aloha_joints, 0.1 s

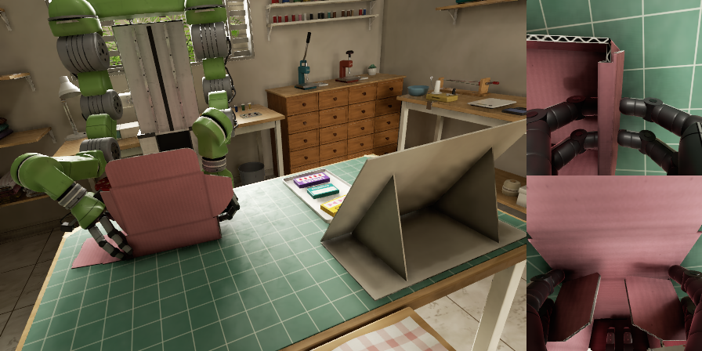R joints 10 -2 31 80 164 139 -48, 492 -122 24, 4 57 -82, -100 6 -1, 111, tips 16 -62 148, 18 65 145, -18 83 142, -18 -78 145. L joints -9 -8 52 65 134 139 48, 496 102 21, 0 -12 -99, 1 99 -12, 6, tips 18 11 128, 18 -11 128, -18 -12 128, -18 11 129. Torso joints 738. Base. Camera 1206 88 453, -89 19 -41, 25 96 -9
[-0.158, -0.134, 0.910, 1.134, 2.341, 2.420, 0.831, 0.05, 0.018, 0.011, 0.128, 0.018, -0.011, 0.128, -0.018, -0.012, 0.128, -0.018, 0.011, 0.129, 0.167, -0.035, 0.540, 1.392, 2.854, 2.429, -0.834, 0.88, 0.016, -0.062, 0.148, 0.018, 0.065, 0.145, -0.018, 0.083, 0.142, -0.018, -0.078, 0.145, 0.738, 0.000, 0.000, 0.000]

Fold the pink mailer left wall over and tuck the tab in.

[-0.171, -0.126, 0.900, 1.130, 2.332, 2.411, 0.845, 0.00, 0.018, 0.009, 0.127, 0.018, -0.008, 0.125, -0.018, -0.008, 0.126, -0.018, 0.003, 0.125, 0.165, -0.030, 0.526, 1.383, 2.867, 2.409, -0.824, 0.76, 0.019, -0.059, 0.149, 0.018, 0.052, 0.148, -0.018, 0.080, 0.144, -0.018, -0.078, 0.145, 0.738, 0.000, 0.000, 0.000]
